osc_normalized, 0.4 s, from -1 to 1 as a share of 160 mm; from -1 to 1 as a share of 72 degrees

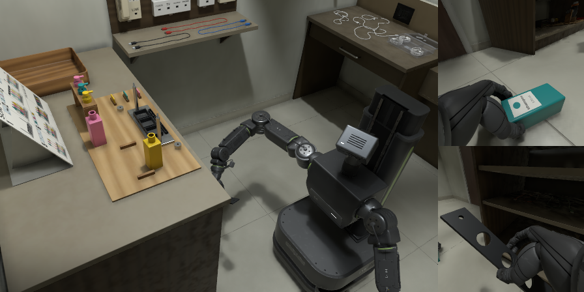R 463 -319 419, -10 57 -82, 98 18 0, 36, tips 14 13 104, 20 62 105, 5 62 105, -9 36 47, -18 35 43. L 432 281 31, -14 -47 -87, -96 29 0, 40, tips 13 -12 104, 20 -65 105, 5 -65 105, -8 -34 53, -17 -33 48. Base. Camera 1073 581 1698, -41 -63 -66, -86 52 4

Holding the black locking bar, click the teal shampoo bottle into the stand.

[0.000, 0.000, 0.000, 0.000, 0.000, 0.000, 0.46, 0.000, 0.000, 0.000, 0.000, 0.000, 0.000, 0.000, 0.000, 0.000, 0.000, 0.000, 0.000, 0.000, 0.000, 0.000, 0.000, 0.000, 0.052, 0.000, 0.000, 0.000, 0.36, 0.000, -0.008, -0.002, -0.001, 0.015, -0.003, 0.005, 0.016, -0.003, 0.000, 0.000, -0.008, -0.004, 0.000, -0.019, 0.000, 0.000, 0.000]
